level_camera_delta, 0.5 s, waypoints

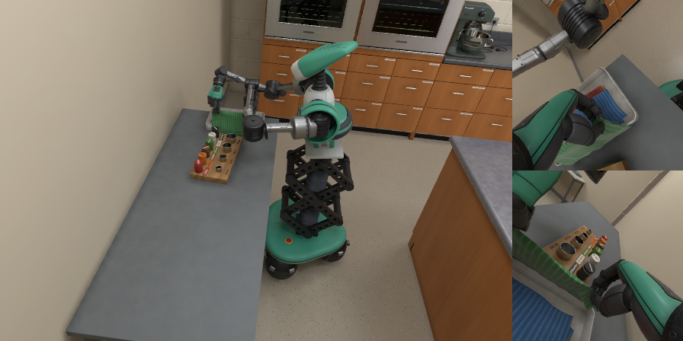R -145 1065 1844, -8 98 -19, -10 -20 -97, 0, tips 16 42 122, 23 55 125, 6 53 124, -10 43 56, -22 42 51. L 48 1061 1821, -6 98 -21, -9 -21 -97, 0, tips 16 -43 122, 23 -57 124, 5 -55 124, -10 -43 56, -22 -42 51. Base. Camera 1190, 4 62 78, 100 -7 0

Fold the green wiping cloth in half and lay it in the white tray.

R504518540496500500500t500510496i499493497m499494497r500500500l500500500 L503518539497500501500t501491497i499506498m500505498r500501500l500500501 B500500500
